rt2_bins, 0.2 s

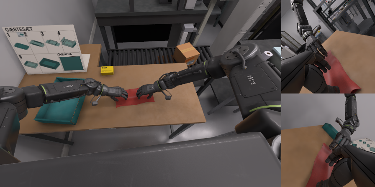R 449 -64 833, 1 27 -96, 3 96 27, 46, tips 11 7 105, 17 66 105, 4 66 105, -11 66 102, -23 68 92. L 453 70 835, -1 -28 -96, 3 96 -28, 42, tips 13 -11 105, 17 -66 105, 3 -66 105, -11 -66 102, -23 -68 92. Base. Head -7 60. Camera 121 -8 1470, 49 -6 -87, -12 -99 0

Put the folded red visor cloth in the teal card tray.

0 128 128 130 128 128 128 126 128 129 128 128 128 128 128 128 128 128 128 128 128 128 128 128 128 130 128 128 128 128 128 128 128 128 128 128 128 128 128 128 128 128 128 128 128 128 128 128 128 128
